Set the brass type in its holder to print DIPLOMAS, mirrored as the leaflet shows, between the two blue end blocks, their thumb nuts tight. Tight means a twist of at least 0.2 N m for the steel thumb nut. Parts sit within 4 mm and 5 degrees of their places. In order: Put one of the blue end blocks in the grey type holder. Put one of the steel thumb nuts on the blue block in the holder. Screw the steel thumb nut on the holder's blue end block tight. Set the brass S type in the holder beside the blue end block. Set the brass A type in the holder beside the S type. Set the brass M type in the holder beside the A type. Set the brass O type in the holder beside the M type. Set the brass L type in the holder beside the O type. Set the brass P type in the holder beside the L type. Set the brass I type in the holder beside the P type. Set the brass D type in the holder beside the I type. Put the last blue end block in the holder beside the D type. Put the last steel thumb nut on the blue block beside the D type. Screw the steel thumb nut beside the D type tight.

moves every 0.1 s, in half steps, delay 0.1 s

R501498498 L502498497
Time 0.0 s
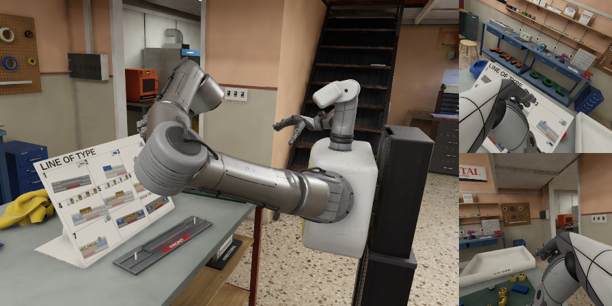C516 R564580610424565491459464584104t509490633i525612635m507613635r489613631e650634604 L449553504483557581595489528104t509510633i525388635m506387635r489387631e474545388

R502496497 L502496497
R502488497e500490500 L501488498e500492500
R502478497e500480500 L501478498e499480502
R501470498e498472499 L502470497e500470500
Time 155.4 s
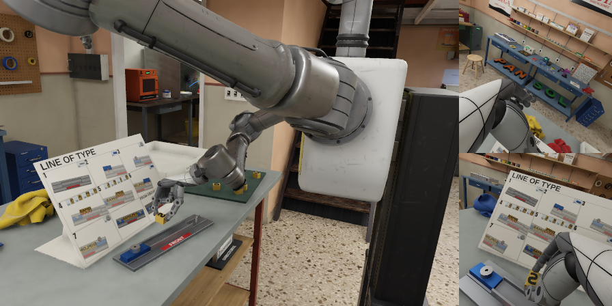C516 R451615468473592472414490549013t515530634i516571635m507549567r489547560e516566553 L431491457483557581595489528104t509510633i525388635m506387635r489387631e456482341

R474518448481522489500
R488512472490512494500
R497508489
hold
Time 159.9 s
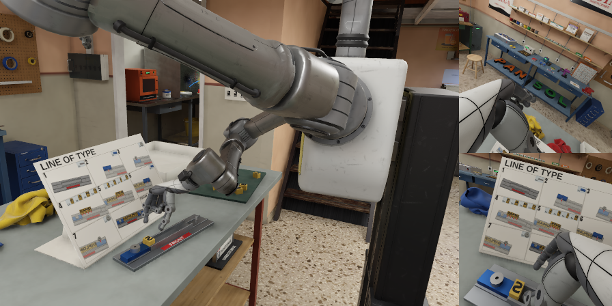C516 R450615470472593476416488553025t514522634i516579635m507547580r489543571e516566552 L431491456483557581595489528104t509510633i525388635m506387635r489387631e456482341

R555484610533476514500e561444590
R560490616535474511500e572438592
R563494615534474508500e582434586
R565498611534474506500e587430578
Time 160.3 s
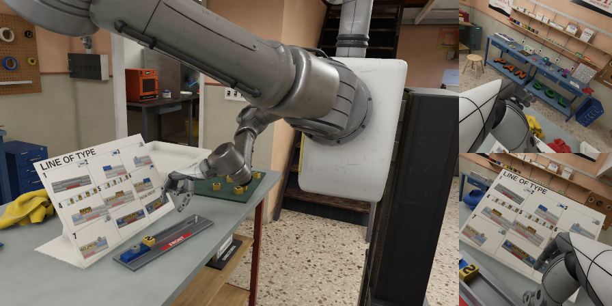C516 R461613495466594494410470532025t514522634i516579635m507547580r489543571e531554571 L431491457483557581595489528104t509510633i525388635m506387635r489387631e456482341

R570500612534472501500e595424571
R571502610532472497500e599420561
R574504607529474494500e602418552
R578506605528474491500e603416541
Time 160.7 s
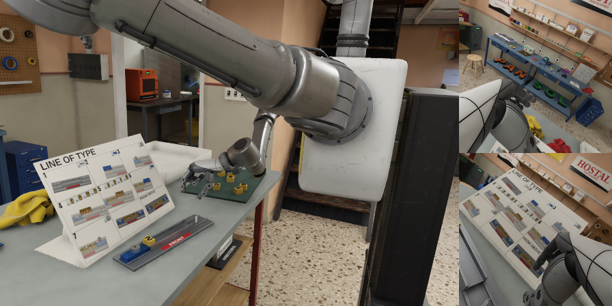C516 R476613519466593509406465506025t514522634i516579635m507547580r489543571e551538585 L431491457483557581595489528104t509510633i525388635m506387635r489387631e456482341

R579510603528474488500e604416532
R579512603527474485500e599418520
R583514601523476483500e597424512
R585514597521476480500e591426502
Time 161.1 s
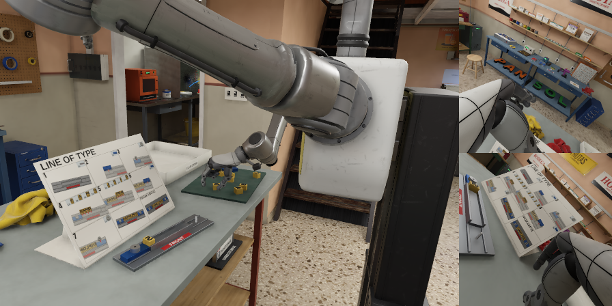C516 R492615541471593522405475482025t514522634i516579635m507547580r489543571e573521590 L431490457483557581595489528104t509510633i525388635m506387635r489387631e456482341

R584518594519476479500e581434496
R583520592518478476500
R576524581514480476500
R561524563509484480500
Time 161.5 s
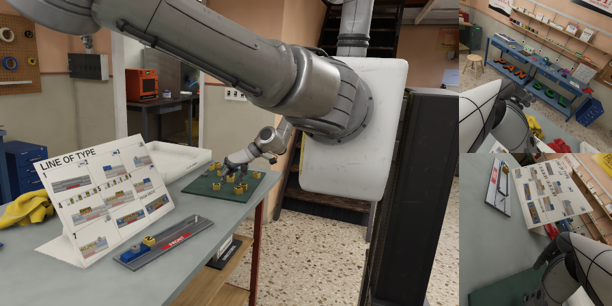C516 R510620560481593530407493464025t514522634i516579635m507547580r489543571e589509589 L431490457483557581595489528104t509510633i525388635m506387635r489387631e456482341

R541520542505490487500
R524516523504496493500
R510510510502498497500
hold
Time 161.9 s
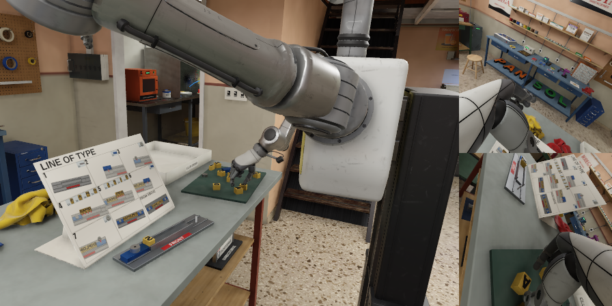C516 R515624567485593532409499459025t514522634i516579635m507547580r489543571e592508588 L431491457483557580595489528104t509510633i525388635m506387635r489387631e456482341

hold
hold
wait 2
R499498495
hold
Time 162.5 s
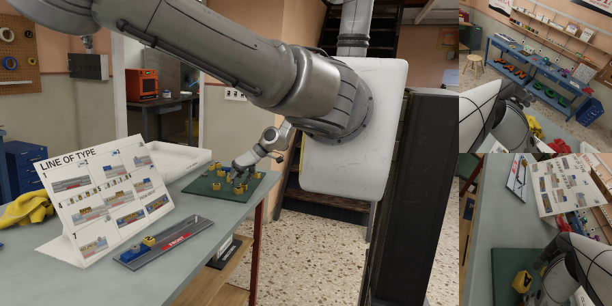C516 R515624567485594532409500459025t514522634i516579635m507547580r489543571e592508588 L431490457483557581595489528104t509510633i525388635m506387635r489387631e456482341

hold
hold
R503500499
R502506501
R501514503
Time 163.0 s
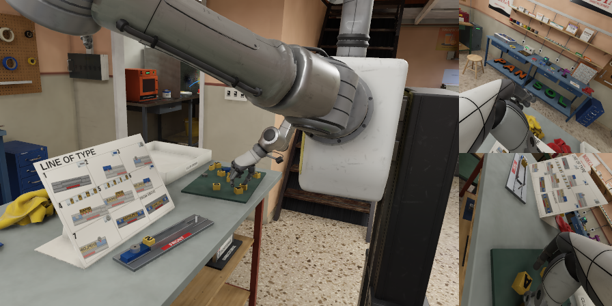C516 R515624566485594532409500459025t514522634i516579635m507547580r489543571e591509588 L431490457483557581595489528104t509510633i525388635m506387635r489387631e456482341

R501520503
R502518501
R501514498
R501506498
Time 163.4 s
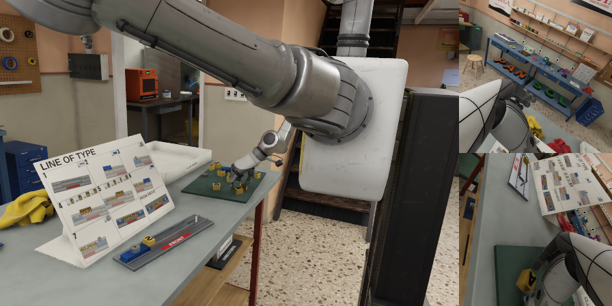C516 R515628567485594532409500459025t514522634i516579635m507547580r489543571e590512589 L431491457483557580595489528104t509510633i525388635m506387635r489387631e456482341

hold
hold
Rt500501500i500499500
Rt501505500i500495500
Rt501508500i500492500
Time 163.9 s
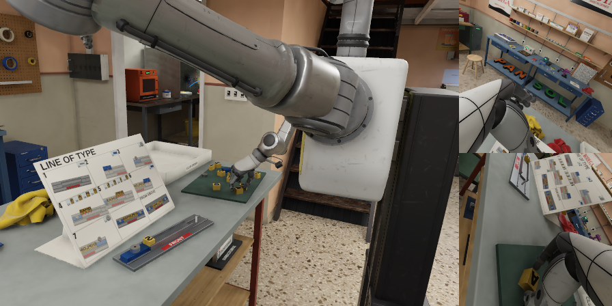C516 R515629567485594532409500459023t514523634i516578635m507547580r489543571e590512589 L431490457483557581595489528104t509510633i525388635m506387635r489387631e456482341

Rt500501500i500499500
Rt501509498i501491498m500500499r500500499
Rt502521494i503480494m500500497r500500497
Rt504533489i505469488m500500496r500500497
